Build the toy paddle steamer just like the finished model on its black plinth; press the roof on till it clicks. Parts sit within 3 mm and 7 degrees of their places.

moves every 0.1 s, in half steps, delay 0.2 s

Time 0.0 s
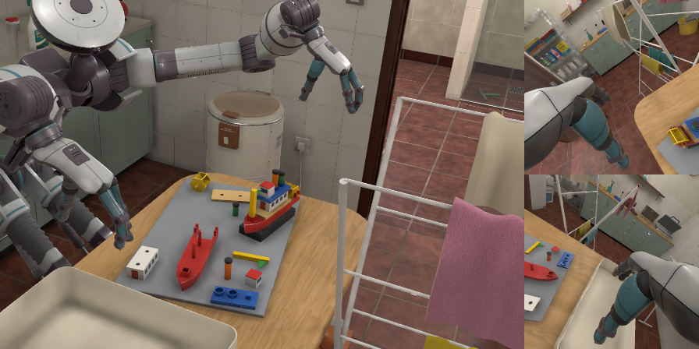C528 R432652486500600501590501456119t521486652i530630654m506630655e298618521 L554642637500600500410500544119t522514652i530370654m506370654e505645744

hold
L496496500t500497501i500503501m500504500
L492488500t500493501i500507501m500507500
L476490499t500490501i500510501m500510500
L456500498t500489500i500510500m500511500
L440512497500498500500t500490500i500509500m500511500
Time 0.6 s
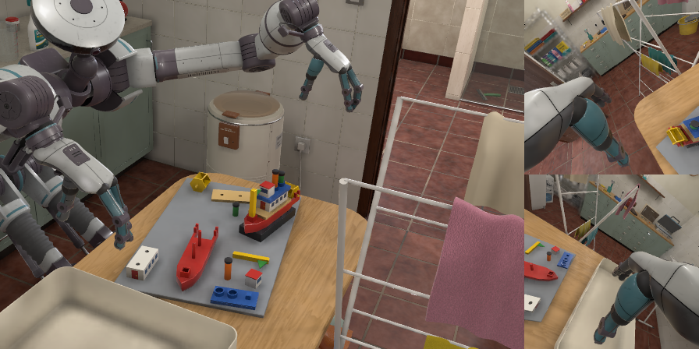C528 R432652486500600501590501456119t521486652i530630654m506630655e298618521 L553640637500600500410500544112t522508653i530376655m506375654e505645744

L430518498t500490500i500510500m500511500
L426524498500498502500t500490500i500510500m500510500e497506516
L426528496500496502500t500489500i500510500m500510500
L426530496t500489500i500510500m500511500
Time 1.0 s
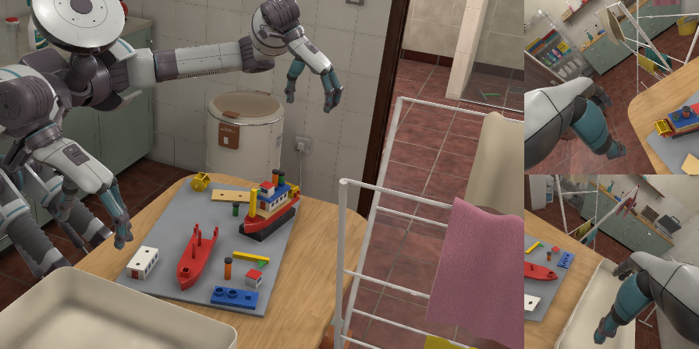C528 R432652486500600501590501456119t521486652i530630654m506630655e298618521 L539643636501600499410501543085t522495653i530389655m506389654e504646746

L426532496502498502500t500489500i500511500m500511500
L428532496502498502500t500490500i500511500m500511500e500504502
L428532496500498502500t500491500i500505500m500505500e495486512
L426532498500498502500t500498500i500505500m500505500e493478516
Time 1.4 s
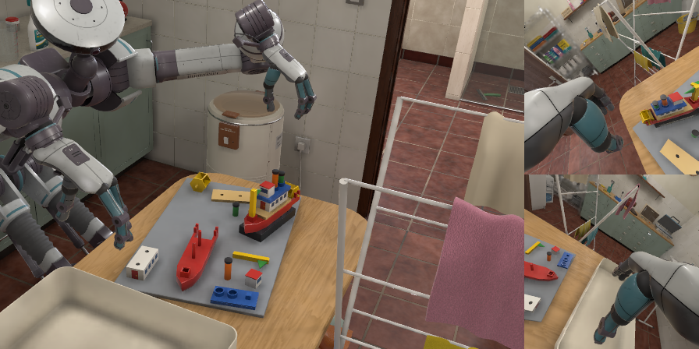C528 R432652486500600501590501456119t521486652i530630654m506630655e298618521 L524650635501600500409501540058t522482653i530403655m506403655e504648748

L426532498500496502500t500498500i500504500m500504500e496482506
L428534496t500497500e494470508
L430538496502498502500t500496499i500504499e496476500
L430536496502498502500t500488498i500508498m500503499e500486492
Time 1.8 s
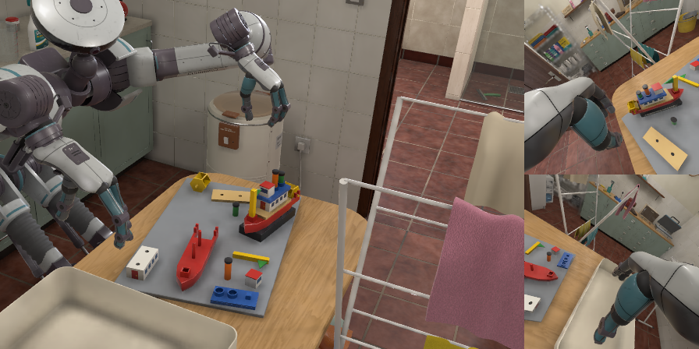C528 R431652486500600501590501456119t521486652i530630654m506630655e298618521 L508657635501600499408501538046t522476653i530410655m506410654e503645751

L430538496500496502500t500501500i501500500m499500500e498480492
L432540498t499502501i500497501m500499500e497476490
L432538498500498500500e499476488
L432544498e497472482
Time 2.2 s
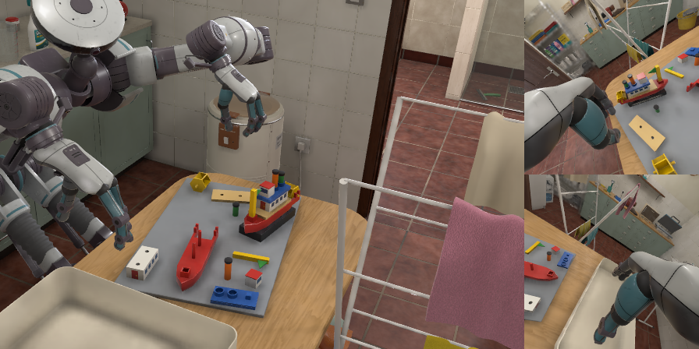C528 R432652486500600501590501456119t521486652i530630654m506630655e298618521 L493665634500600500407500536037t522471653i530414654m506412654e502641750

L436546496500498502500e499476480
L440554497500496502500e508500472
L448558497e506502468
L458564498e501490476
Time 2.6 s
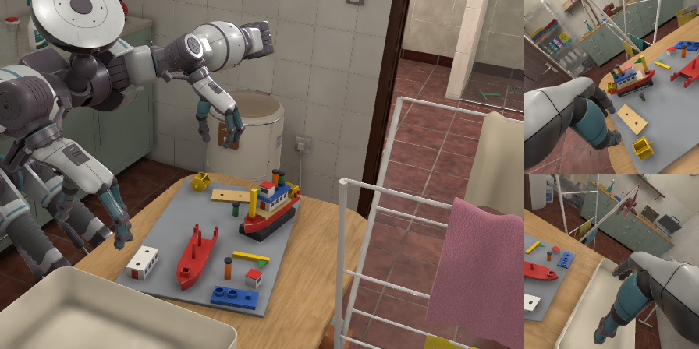C528 R431652486500600501590501456119t521486652i530630654m506630655e298618521 L478675633500600499406501534042t521473653i530411655m506411654e502635747

L468566498502498502500e503494478
L480560499e507512484
L490552499e507522488
L496540502500500500500
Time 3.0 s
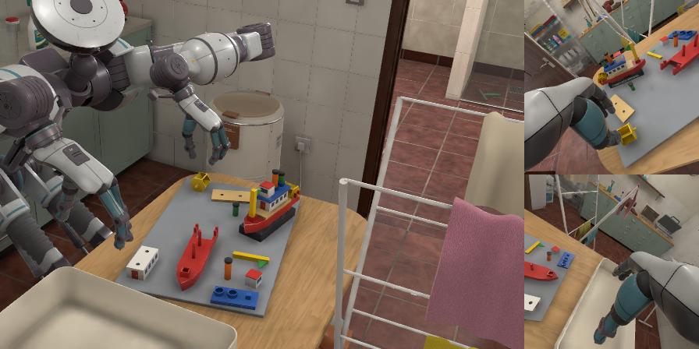C528 R431652486500600501590501456119t521486652i530630654m506630655e298618521 L470689633500600500406500533042t521473653i530411655m506411654e503635741

L498526500
L500514500
L500506500
hold
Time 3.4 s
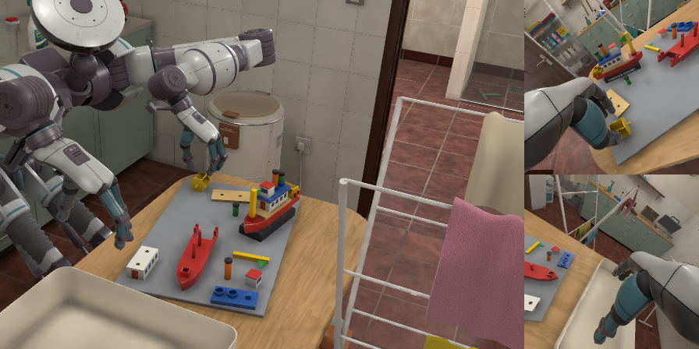C528 R432652486500600501590501456119t521486652i530630654m506630655e298618521 L469696633500600500405500533042t521473653i530411655m506411654e504639739

hold
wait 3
L498506498
L496512498498498498500
L496522498
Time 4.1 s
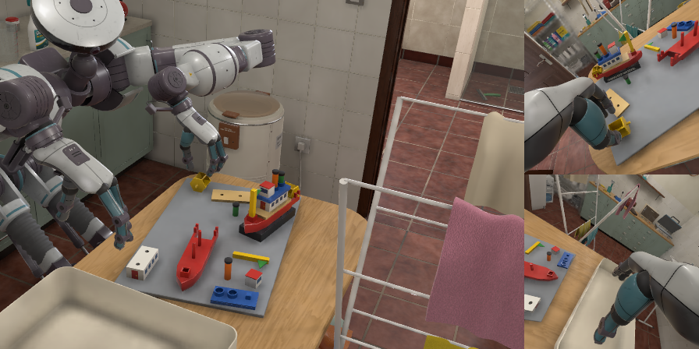C528 R432652486500600501590501456119t521486652i530630654m506630655e298618521 L469697633500600500405500533042t521473653i530411655m506410654e505640739

L498526500
L498524500
L500516500
L500508500
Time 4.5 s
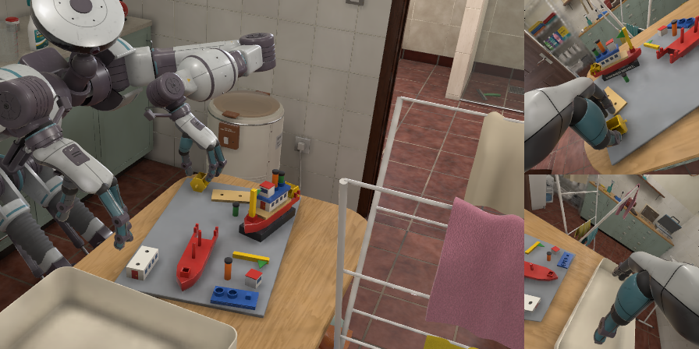C528 R432652486500600501590501456119t521486652i530630654m506630655e298618521 L468701633501600499405501532042t521473653i530411655m506410654e505642738

hold
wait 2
Lt500495500i500505500m500503500
Lt500494500i500506500m500505500
Lt500494500i500506500
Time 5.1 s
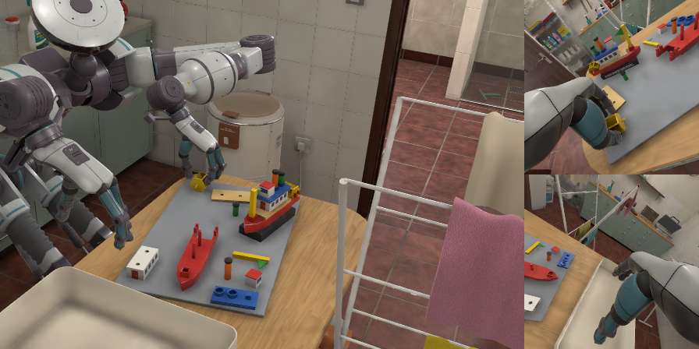C528 R432652486500600501590501456119t521486652i530630654m506630655e298618521 L468703633501600499405501532042t521473653i530411655m506410654e506644738

Lt500495500i500506500m500505500
Lt500496500i500506500m500505500
Lt500496500i500506500m500505500
Lt500495500i500507500m500505500
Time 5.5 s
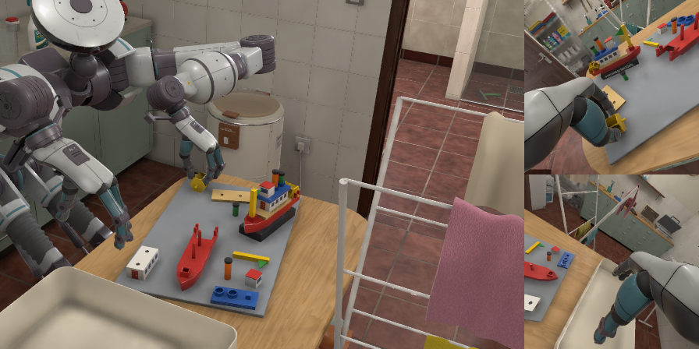C528 R432652486500600501590501456119t521486652i530630654m506630655e298618521 L468703633501600499405501532029t521466653i530418655m506416654e506644738

Lt500500499i500501499m500501500
Lt500495498i500504498
Lt501490498i500507498m500501499
Lt501487497i500509498m500503499
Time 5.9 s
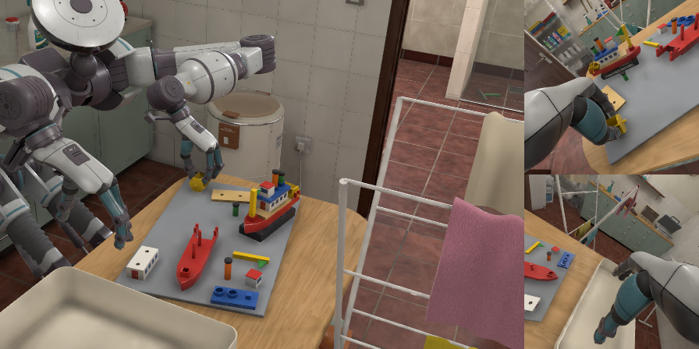C528 R432652486500600501590501456119t521486652i530630654m506630655e298618521 L468703633501600499405501532023t521465654i530422656m506420655e506644738

Lt501492498i500506498m500502499
L500492500i500506498m500503499
L500478500
L503462488500510500500e494472504
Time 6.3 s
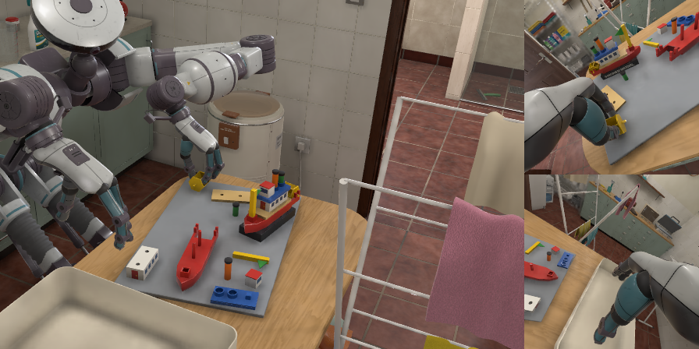C528 R432652486500600501590501456119t521486652i530630654m506630655e298618521 L468703633501600499405501532020t521462653i530423655m506420654e506644738

L506448466500526500500
L508448436500542502500
L511458406500556502500t501491498i500507498
L516472393500566500500t501490498e506504472
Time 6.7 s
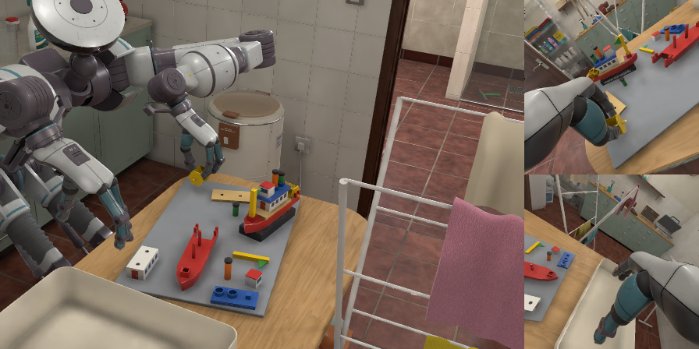C528 R432652486500600501590501456119t521486652i530630654m506630655e298618521 L469696629501600500408501540020t521463653i530423655m506421654e505639738

L516480391498570500500t501489498i500508498m500503499e506510472
L516482395496570502500
L514486397496570502500
L516488395496572502500
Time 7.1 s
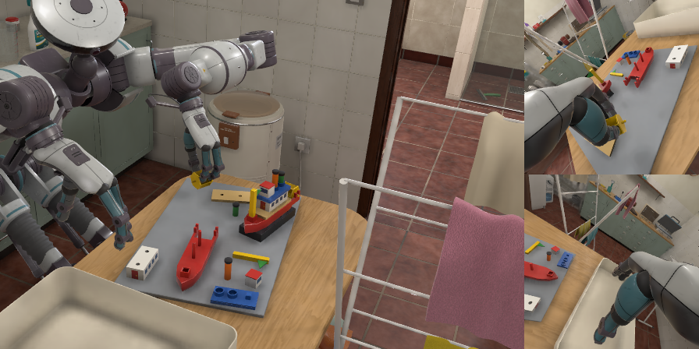C528 R432652486500600501590501456119t521486652i530630654m506630655e298618521 L472688608501600501436500576020t521462653i530423655m506420654e505639732

L516494391496572502500e506530430
L516498389496566502500
L514504391496558502500
L511518414498544502500
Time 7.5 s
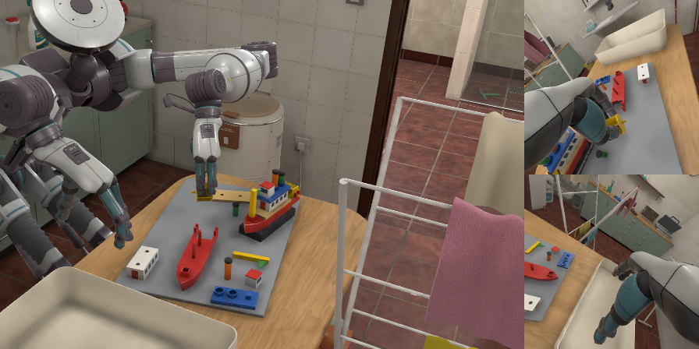C528 R432652486500600501590501456119t521486652i530630654m506630655e298618521 L475686586500600501483499599020t521462653i530423655m506420654e507644719

L507526450498524500500
L503524482498510500500
L500514498498504500500
L500506500498502500500
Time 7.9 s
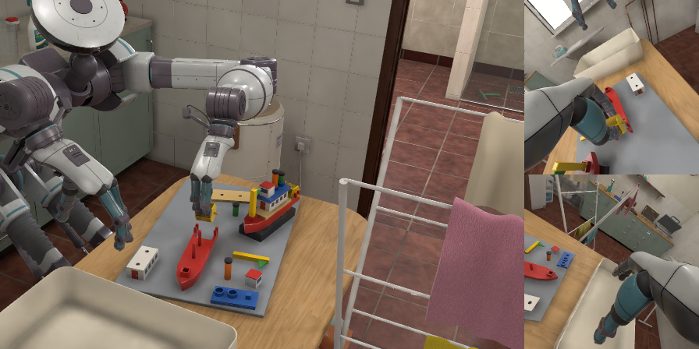C528 R432653486500600501590501456119t521486652i530630654m506630655e298618521 L477688568500600501515499599020t521462653i530423655m506420654e507651703

hold
hold
hold
hold
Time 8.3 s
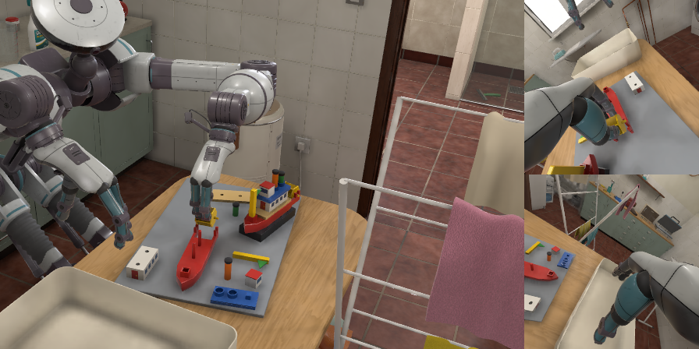C528 R432652486500600501590501456119t521486652i530630654m506630655e298618521 L477690568500600500518500598020t521462653i530423655m506420654e507653703

hold
L500502500498498500500
L500504500494496502500e501500510
L502506502492492504500
L504504504490490503500
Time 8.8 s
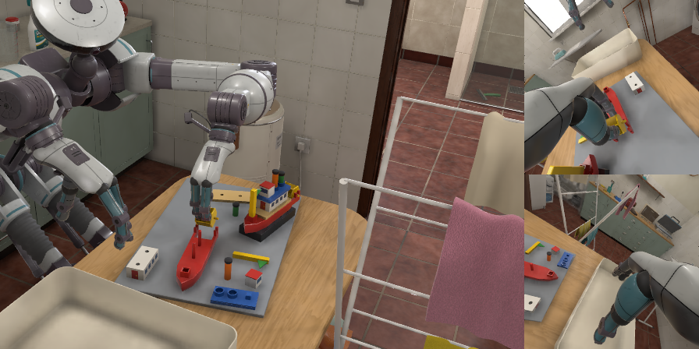C528 R432652486500600501590501456119t521486652i530630654m506630655e298618521 L477690567500600499517501599020t521462653i530423655m506420654e507654703

L502504504490494503500
L500504502494496502500
hold
hold
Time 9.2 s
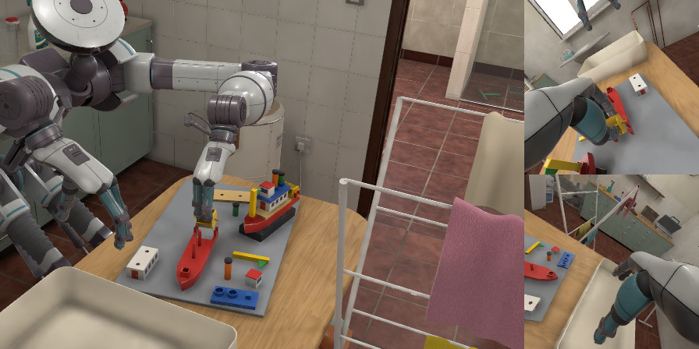C528 R432652486500600501590501456119t521486652i530630654m506630655e298618521 L477691568498600492512508599020t521462653i530423655m506420654e507655707

hold
hold
hold
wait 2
L502500500498500500500
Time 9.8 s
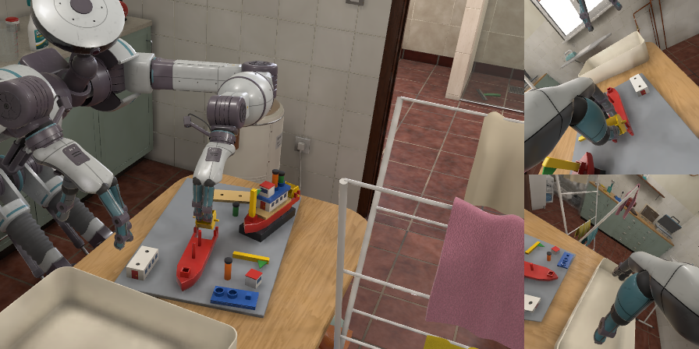C528 R432652486500600501590501456119t521486652i530630654m506630655e298618521 L477692568497600491510509599020t521462653i530423655m506420654e507656708

hold
L502502502500502500500
L500506500500502500500
L500510498
L500510500
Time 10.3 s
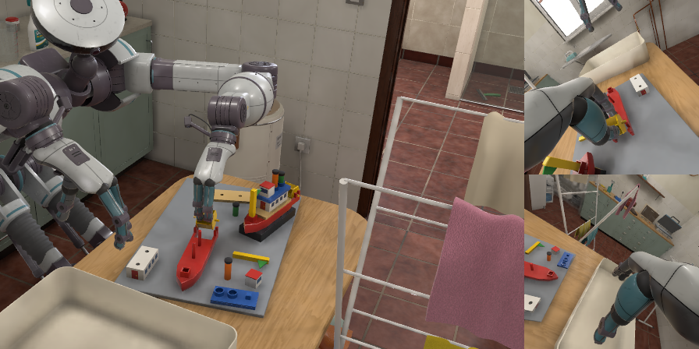C528 R432652486500600501590501456119t521486652i530630654m506630655e298618521 L478692568497600491511509599020t521462653i530423655m506420654e507656708

L500510500
L500510500
L500510500
L500508500t502490497m500504498
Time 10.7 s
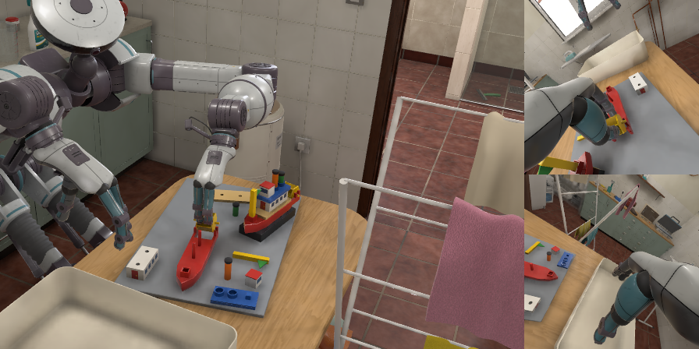C528 R432652486500600501590501456119t521486652i530630654m506630655e298618521 L478694568497600491511510599020t521462653i530423655m506420654e508658708

L500510500
L500510500
L500510500
L500510500
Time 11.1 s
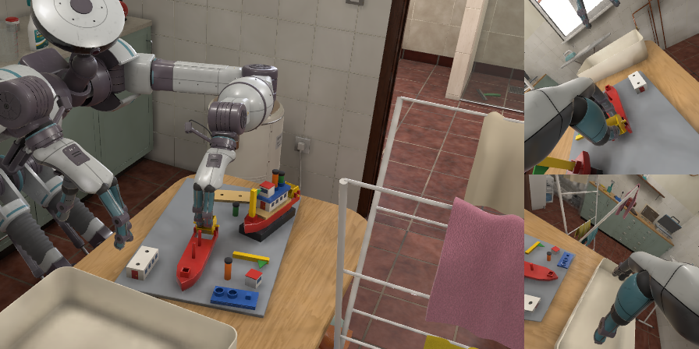C528 R432652486500600501590501456119t521486652i530630654m506630655e298618521 L478696568497600491511510599020t522462653i530423655m506421654e508659709

L500510500
L500510500
L500510500
L500510500
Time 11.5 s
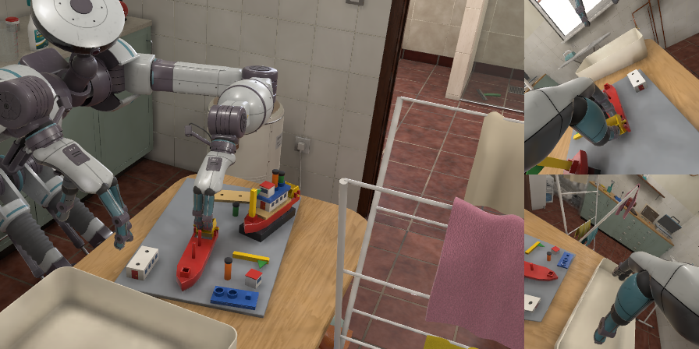C528 R432652486500600501590501456119t521486652i530630654m506630655e298618521 L478698568497600491511510599020t522463653i530424655m506421654e508660709

L500508500
L500506500
L500504500
hold
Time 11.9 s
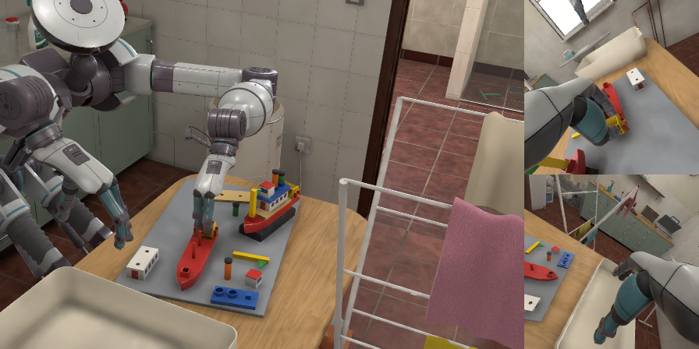C528 R432652486500600501590501456119t521486652i530630654m506630655e298618521 L478700568497600491511510599020t522463653i530424655m506421654e508662709

hold
hold
Lt500495499i500504499m500501500e500492500
L500498500t501500500i500501500m500501500
Lt500501500i500499500m500499500
